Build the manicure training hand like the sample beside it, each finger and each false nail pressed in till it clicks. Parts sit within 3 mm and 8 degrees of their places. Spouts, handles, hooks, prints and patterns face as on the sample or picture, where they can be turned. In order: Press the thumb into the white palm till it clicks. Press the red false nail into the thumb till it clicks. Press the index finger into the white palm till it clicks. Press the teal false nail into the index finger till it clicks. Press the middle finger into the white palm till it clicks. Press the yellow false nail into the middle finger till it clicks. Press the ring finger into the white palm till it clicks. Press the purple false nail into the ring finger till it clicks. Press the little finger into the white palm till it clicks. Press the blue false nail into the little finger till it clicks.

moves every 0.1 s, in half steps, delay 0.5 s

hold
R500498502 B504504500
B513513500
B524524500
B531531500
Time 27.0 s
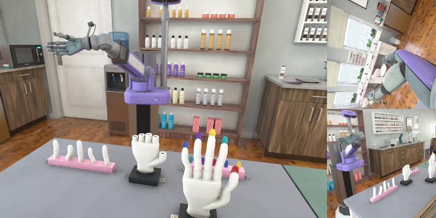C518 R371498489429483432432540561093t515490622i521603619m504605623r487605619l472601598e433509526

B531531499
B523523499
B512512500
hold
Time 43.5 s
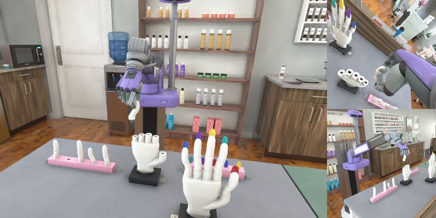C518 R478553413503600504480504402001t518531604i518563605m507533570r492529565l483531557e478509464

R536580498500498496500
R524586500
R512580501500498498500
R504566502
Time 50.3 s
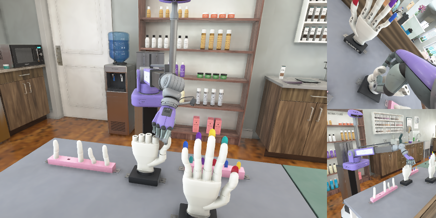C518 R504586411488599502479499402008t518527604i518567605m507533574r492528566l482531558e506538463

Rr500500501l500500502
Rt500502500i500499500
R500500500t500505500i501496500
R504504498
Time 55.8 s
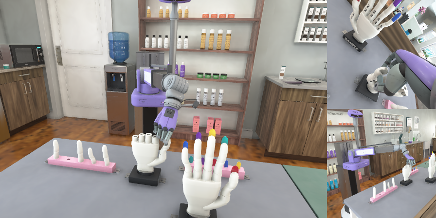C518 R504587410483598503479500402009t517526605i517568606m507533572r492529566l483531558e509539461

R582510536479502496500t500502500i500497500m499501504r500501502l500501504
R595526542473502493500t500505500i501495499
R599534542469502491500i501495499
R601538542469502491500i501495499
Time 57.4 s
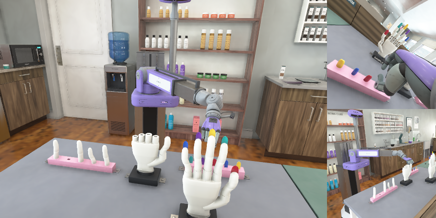C518 R555602429491594466474465410003t517531604i518562604m506536587r491531579l482532570e548562493

R499506492510500497500
R499512486517500494500
R498516484523500494500
R496520484529500493500
R497520488531500491500
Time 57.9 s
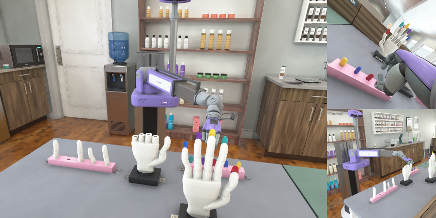C518 R555603429491594467474466409001t518533604i518563604m506536587r491531578l482532570e549563493

R497520492531500491500
R497520494527500491500
R498518498521500494500
R498518500517500494500t500501500i500499500
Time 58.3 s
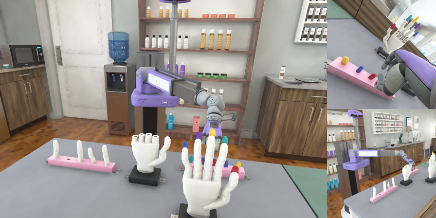C518 R555606427494598480473479406001t518533604i518563604m506536587r491531578l482532570e549562487

R498516500t500505500i500496499
R498514500504500500500
R498508502i501496499
Rt500502500i501496499
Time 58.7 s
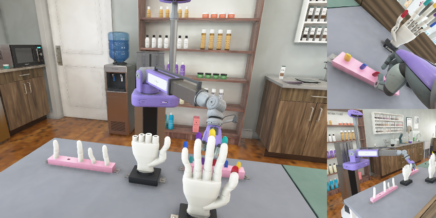C518 R556611426500600500473500404001t518533604i518563604m506536587r491531578l482532570e547560476

Ri501496499
Rt500502500i500496499
Rt500502500i500496499
Rt500501500i500500501
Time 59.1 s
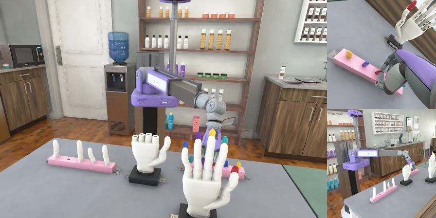C518 R556615426502600506473507404000t518537604i519559604m506536587r491531578l482532570e546562472

Rt501506495i501493496m500499498r500499497l500500499
Rt502515489i503486489m501498496r500499496l501499496
Rt503520484i505482484m501498496r500499496
R498492502t503519486i504483486m500498496r500499496l502499496
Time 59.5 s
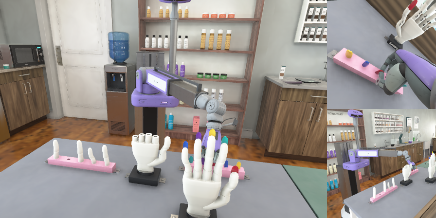C518 R556615426502600506473507404000t517539604i519555603m506536587r491531578l482532570e546562472

R498482502t503520485i504482485m500498496r500499496l502500496
R492466499m500498496r500499496
R479450496m500499496r500499496l501499496
R461436492m500499496r500499496l500499496
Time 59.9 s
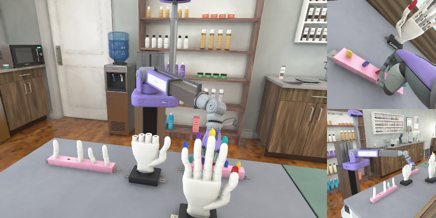C518 R556615426502600506473507404000t518541603i520553602m506535584r492531576l482532568e546562472

R444426488i504482484m500499496r500499496
R430422483m500499496r500499496l500500497
R426424482m500499496r500499496
R420426480
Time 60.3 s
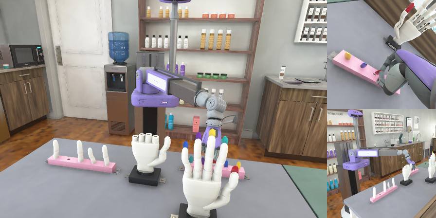C518 R554609425502600506473507404000t518541603i520553602m507532579r492529572l484531562e545557472

R420428482m500500498r500500497l500501499
R420430480
R418434480m500501498
R417436478500502500500
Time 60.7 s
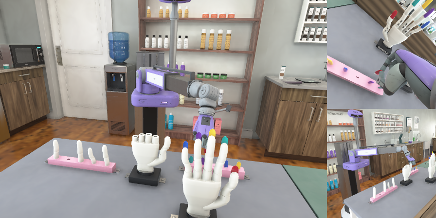C518 R543597422502600506473507404000t518541603i520553602m507532574r492528568l483530558e538547470

R415438479m500501498r500501498
R422450482
R428460483
R444478488
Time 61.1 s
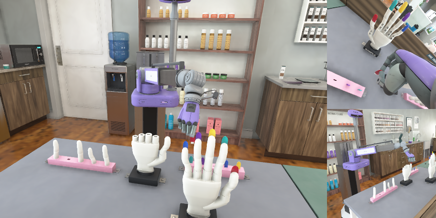C518 R527582418502600506473507404000t518541603i520553602m507531572r492528565l483531557e524535467

R463494492
R480504498498500500500
hold
hold
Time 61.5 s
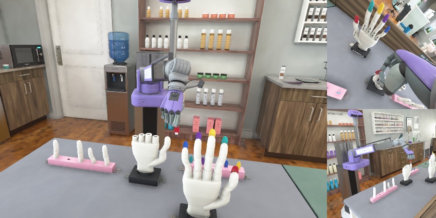C518 R511571414502600507472507404000t518541603i520553602m507532570r492529564l483531556e510525463

hold
R500504502500504500500
R502512502502506500500
R500518502
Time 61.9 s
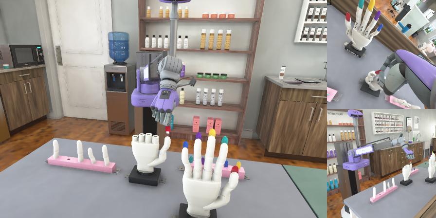C518 R505571412502600506472506404000t518541603i520553602m507532570r492529564l483531556e503524461

R498522502
R498520502
R498516500
R498512500
R498508500
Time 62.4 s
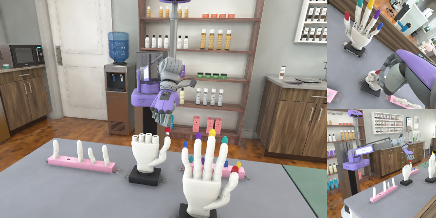C518 R505572412502600506470507405000t518541603i520553602m507532570r492529564l483531556e504525461

R498506502
R498506502
R498508502
R498508502
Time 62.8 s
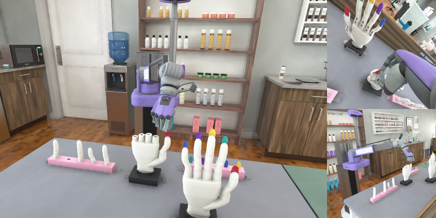C518 R505577412502600507470507405000t518541603i520553602m507532570r492529564l483531556e504529460

R498508502
hold
hold
R498510500
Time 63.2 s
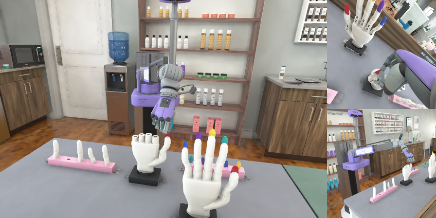C518 R505578412502600507470507405000t518541603i520553602m507532570r492529564l483531556e504530461

R498516500
hold
hold
hold
R498500502
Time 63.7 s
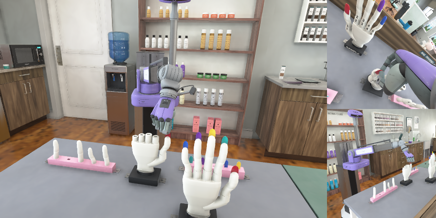C518 R505578412502600506470507405000t518541603i520553602m507532570r492529564l483531556e504530461

R498494502500498500500
hold
R498494502500498500500
hold
hold
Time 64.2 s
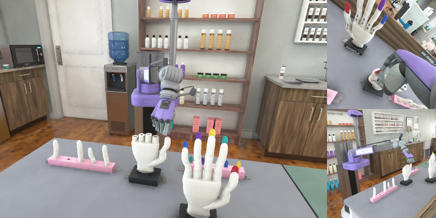C518 R505579412502600506470507405000t518541603i520553602m507532570r492529564l483531556e504531460

R498496502t502516489i503486488
R498498502t501506497i501495497
Rt500499500i500501500r500500499
Rr500501500
Rt500499500r499500500
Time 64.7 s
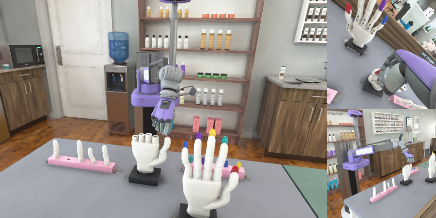C518 R505579412502600507471507405000t518541603i520553602m507532570r492529564l483531556e504531461

Rt500499500i500501500r499500500
Rt500497500i499502500r500500499
Rt499493500i498508502m500500505r500500503l500499504
Rt500489501i498512502m500500508l500500504
Rt501492501i499508502m500502512r499501510l500501507
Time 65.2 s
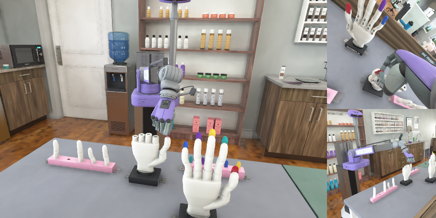C518 R505579412502600507471507405000t517539604i520555603m507532570r492529564l483531557e504531461

R498488502t501497500m500503507l500500505
R496474502t500501499m500501504l500501508
R481464506498500500500m500501503r500502504l500501507
R461462510496498500500t500501500m500501503r500501503l500501502
R433468517492498501500m500501503r500501502l500501502
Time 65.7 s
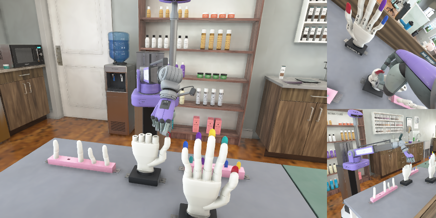C518 R505579412502600507471507405000t517532604i518562604m507532574r492529567l482531559e504531461

R412476523490498501500t500499500i500501500m499501503l500501502
R394486527488498503500t499496500i499504500m499501503l500500503
R390492527486496503500
R390500527486496503500t500498500
